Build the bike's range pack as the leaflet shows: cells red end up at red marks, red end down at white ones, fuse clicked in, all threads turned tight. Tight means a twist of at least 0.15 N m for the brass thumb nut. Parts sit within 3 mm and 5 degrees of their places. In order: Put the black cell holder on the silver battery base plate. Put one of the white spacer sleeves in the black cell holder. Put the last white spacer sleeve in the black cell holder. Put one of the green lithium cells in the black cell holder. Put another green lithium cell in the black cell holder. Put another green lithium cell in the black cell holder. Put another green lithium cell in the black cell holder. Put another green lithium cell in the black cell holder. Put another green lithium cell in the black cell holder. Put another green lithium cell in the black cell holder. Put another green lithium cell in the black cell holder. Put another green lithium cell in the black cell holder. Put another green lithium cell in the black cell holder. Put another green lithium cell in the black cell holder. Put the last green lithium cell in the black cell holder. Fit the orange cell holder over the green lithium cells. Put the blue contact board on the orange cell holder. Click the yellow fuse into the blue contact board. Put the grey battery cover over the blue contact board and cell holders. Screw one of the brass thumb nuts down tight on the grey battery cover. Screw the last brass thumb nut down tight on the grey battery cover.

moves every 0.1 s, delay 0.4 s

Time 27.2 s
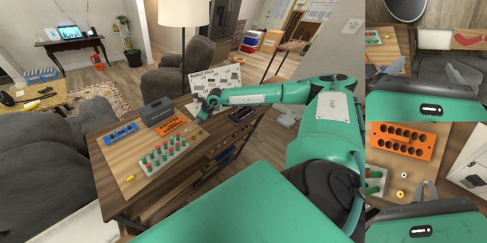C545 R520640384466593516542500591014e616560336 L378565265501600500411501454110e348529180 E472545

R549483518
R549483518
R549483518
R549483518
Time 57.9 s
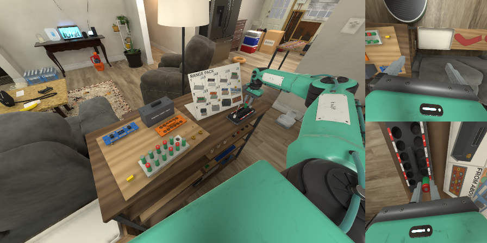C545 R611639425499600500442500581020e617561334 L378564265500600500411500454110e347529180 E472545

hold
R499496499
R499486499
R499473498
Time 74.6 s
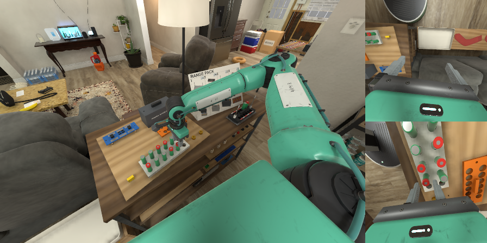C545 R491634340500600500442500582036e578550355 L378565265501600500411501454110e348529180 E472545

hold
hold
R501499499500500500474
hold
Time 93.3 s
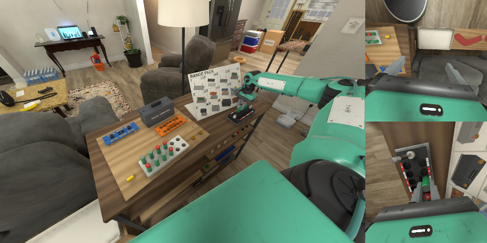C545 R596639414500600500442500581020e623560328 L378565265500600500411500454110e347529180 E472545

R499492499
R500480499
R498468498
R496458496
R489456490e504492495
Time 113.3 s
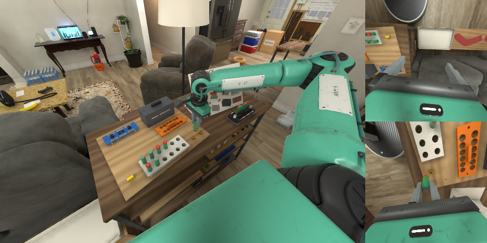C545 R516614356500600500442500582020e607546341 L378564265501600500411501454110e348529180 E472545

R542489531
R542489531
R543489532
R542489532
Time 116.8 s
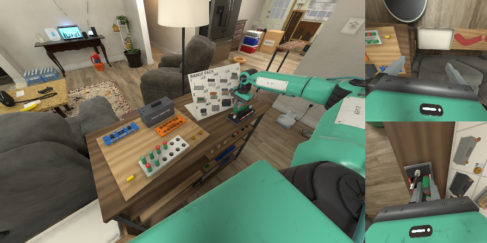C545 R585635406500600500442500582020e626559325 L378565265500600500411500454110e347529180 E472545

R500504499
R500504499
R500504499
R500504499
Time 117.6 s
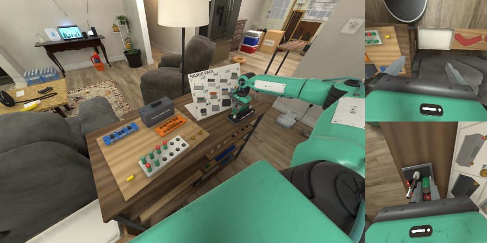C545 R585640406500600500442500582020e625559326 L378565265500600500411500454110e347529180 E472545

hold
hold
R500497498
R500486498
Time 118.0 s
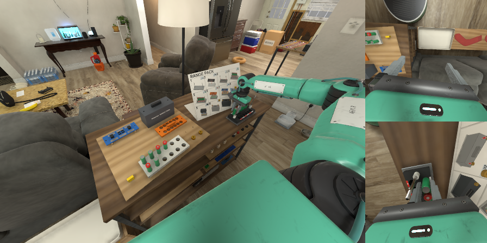C545 R585640406500600500442500582024e625559326 L378565265500600500411500454110e347529180 E472545

R500473499
R498461498
R496453497
R493449494
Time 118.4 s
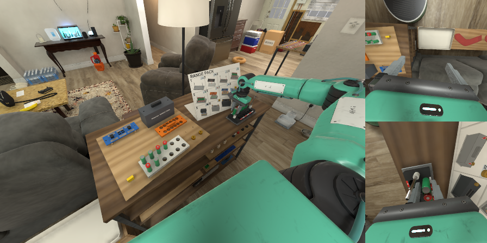C545 R585640406500600500442500582030e625559326 L378565265500600500411500454110e347529180 E472545

R487450489
R477457481e499491500
R468469474e499491500
R461485470
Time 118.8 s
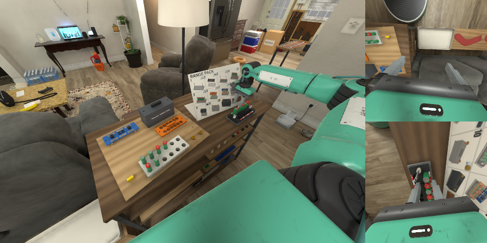C545 R584622405500600501442500582030e627558324 L378565265500600500411500454110e347529180 E472545

R458499467
R457505466
R457507466499500500503
R457507466
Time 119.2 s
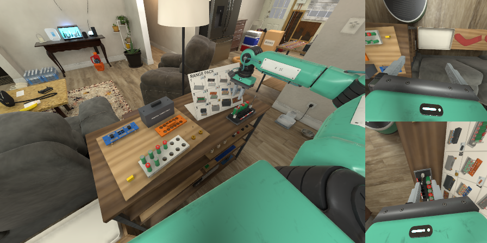C545 R573606397500600501442499582030e628555322 L378564265500600500411500454110e347529180 E472545

R456507466e486491514
R456507466
R456506465
R457507465
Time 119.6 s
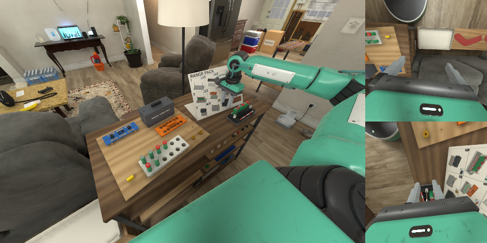C545 R554608383501600500442500582033e626554324 L378564265500600500411500454110e347529180 E472545

R457507466
R457507466e470488523
R456506466e465486524
R456506466e463489524
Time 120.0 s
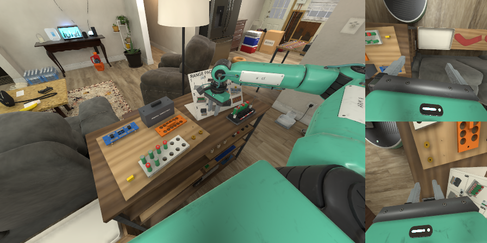C545 R534611368501600501442500582033e620551331 L378564265500600500411500454110e347529180 E472545

R457507466e457492524
R458507467e454493523
R457506467e451491521
R457506466
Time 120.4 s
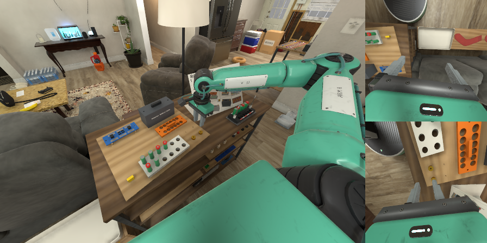C545 R515615354501600501442500582033e607546340 L378565265500600500411500454110e347529180 E472545

R458506466
R458507467
R458508467500500501503e440499510
R460511468e442502507
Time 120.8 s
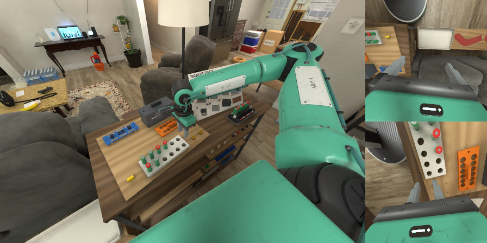C545 R495618340501600500442500582033e587542350 L378565265500600500411500454110e348529180 E472545

R464516472e447506504
R476519481
R489518491499499501503
R498511497499500501503
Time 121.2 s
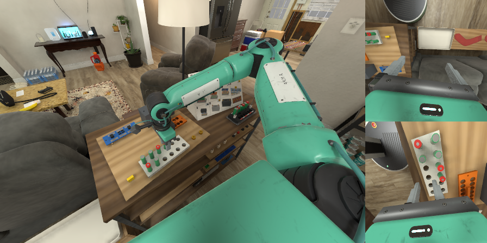C545 R476621325500600501442500582033e563540357 L378565265500600500411500454110e348529180 E472545

R501503499500500500500
hold
hold
hold
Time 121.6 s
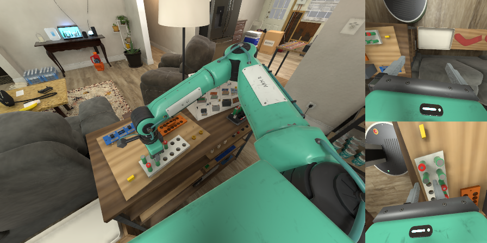C545 R467629319500600500442500581036e546544358 L378565265501600500411501454110e348529180 E472545

hold
R502500500
hold
hold
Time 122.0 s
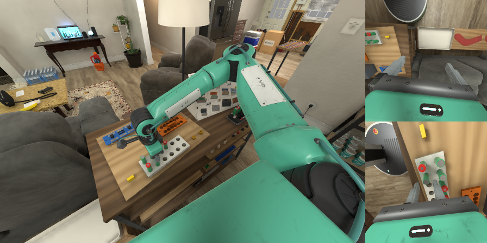C545 R467630319500600500442500581036e545545358 L378565265501600500411501454110e348529180 E472545

hold
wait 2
R503500500
hold
hold
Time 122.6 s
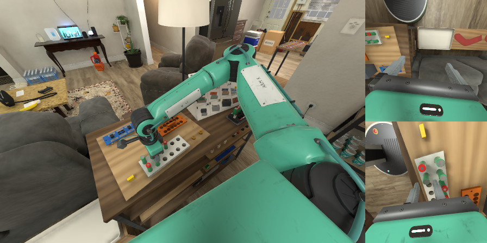C545 R467630319500600500442500581036e545545358 L378565265501600500411501454110e348529180 E472545

R501499500
hold
R501500500
R501506499
R500513499
R500516499
R501516500
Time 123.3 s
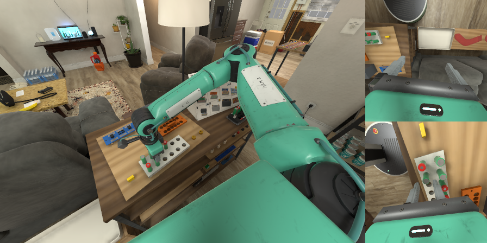C545 R467630319500600500442500581036e546545358 L378565265501600500411501454110e348529180 E472545

R501514500
R501513499
R502508499
hold
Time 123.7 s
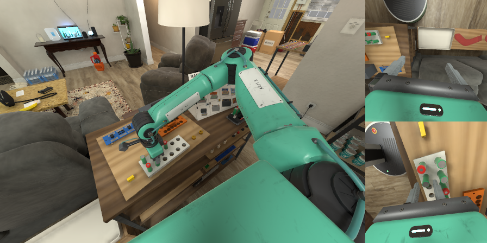C545 R467634319500600500442500581036e544548359 L378565265501600500411501454110e348529180 E472545

hold
R501499499500500501474
hold
R501500500500500500500
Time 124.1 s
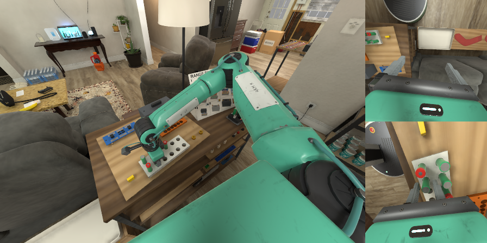C545 R467640319501600500442500581036e543552359 L378565265501600500411501454110e348529180 E472545

hold
hold
hold
R501488500
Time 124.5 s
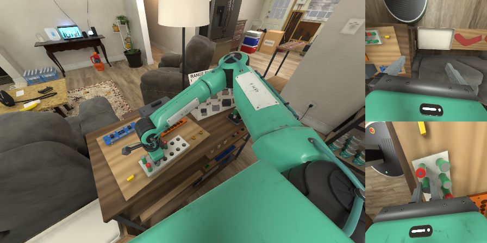C545 R467640319500600500442500581020e543552359 L378565265501600500411501454110e348529180 E472545

R502475500e504483498
R504468501
R508468503
R520473512
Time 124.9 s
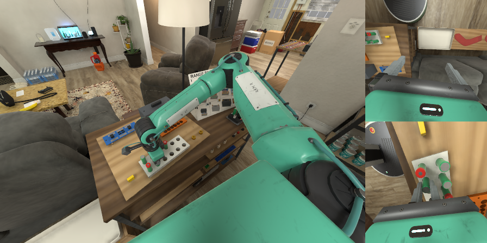C545 R467640319500600500442500581020e543552359 L378565265501600500411501454110e348529180 E472545

R532478521
R541484526
R544488527e556496491
R544490528e555498488
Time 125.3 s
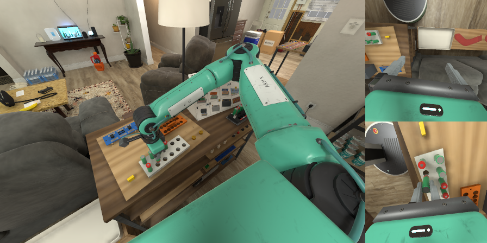C545 R470627320500600500442500581020e548544358 L378565265501600500411501454110e348529180 E472545

R544491528e555502485
R545491528e554505482
R545491528e550508480
R544491529e548508478
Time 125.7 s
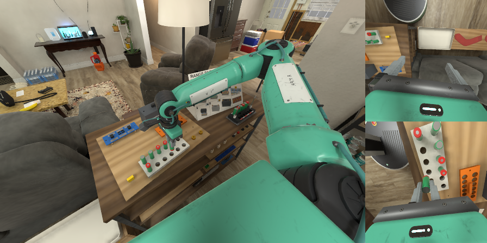C545 R487620331500600500442500581020e570541355 L378565265501600500411501454110e348529180 E472545

R544492528e545508476
R544491528e541509475
R544491529e537511475
R544491529e532512476
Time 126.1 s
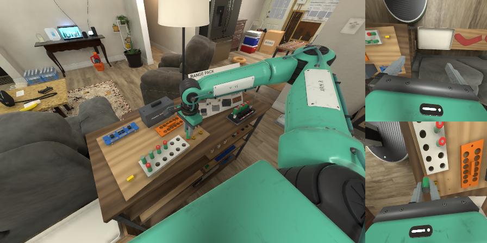C545 R506617344500600500442500581020e595543347 L378565265501600500411501454110e348529180 E472545

R544491529e530512476
R544490529501500500500e525511477
R543490528e521510479
R543491528e517509482
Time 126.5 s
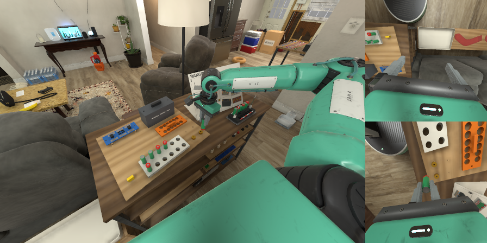C545 R526613357500600500442500581020e614548336 L378564265501600500411501454110e347529180 E472545

R544491529
R544490529
R543490528
R543491528
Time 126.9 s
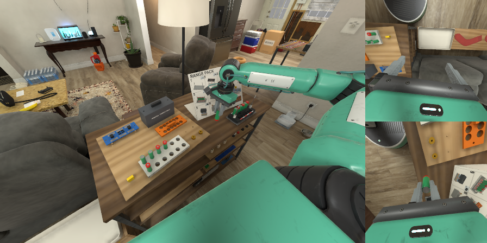C545 R545609369499600500442500581020e625553325 L378564265500600500411501454110e347529180 E472545

R544491529
R544494529
R543496528
R543501528
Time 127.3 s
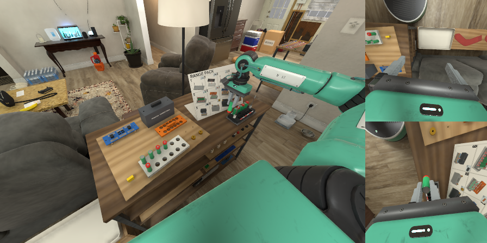C545 R565606382499600500442500581020e631557318 L378565265500600500411501454110e347529180 E472545

R543506529
R542511529
R541514528e493495507
R540518527e492494510
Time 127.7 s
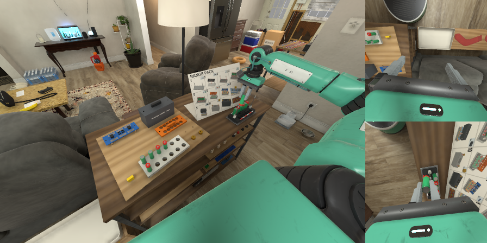C545 R584604394499600499442500581020e633559316 L378565265500600500411500454110e347529180 E472545

R538521526e490496513
R532528521e490499512
R525531517e489500514
R514530510e491501511
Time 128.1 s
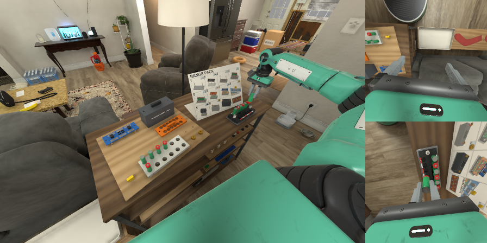C545 R603610406499600499442500581020e631558318 L378565265500600500411500454110e347529180 E472545

R504527504
R499523500
R498518499501500500500
R499510499
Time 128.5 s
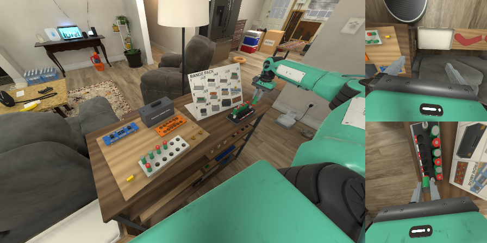C545 R617623415500600499442501581020e627558323 L378565265500600500411500454110e347529180 E472545

hold
hold
R499498499
hold
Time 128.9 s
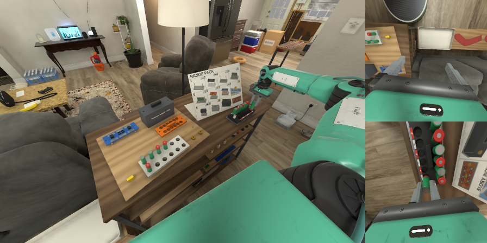C545 R617633415500600500442500581020e626559325 L378565265500600500411500454110e347529180 E472545

hold
R499498499
R498497498
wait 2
R499499499
hold
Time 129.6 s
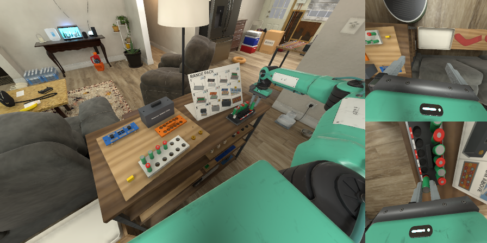C545 R617634415500600500442500581020e626559325 L378565265500600500411500454110e347529180 E472545

hold
hold
hold
hold
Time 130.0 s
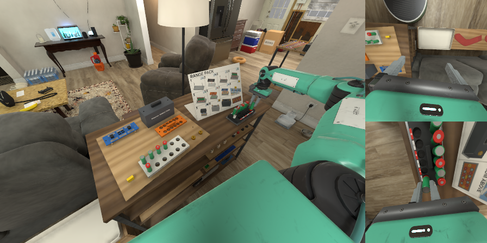C545 R616634415500600500442500581020e626559325 L378565265500600500411500454110e347529180 E472545

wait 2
R500501498500500499500
R500503498
R499504499
R499503499
R500504499
R500504499
R500504499
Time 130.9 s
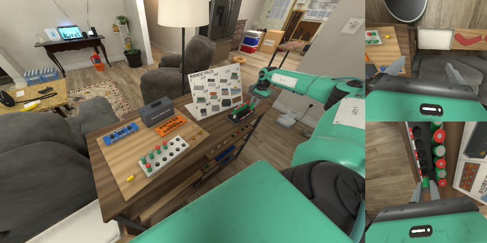C545 R617635415501600500442501581020e626559325 L378565265500600500411500454110e347529180 E472545

R500504498
R499504498
R500504499
R500503499
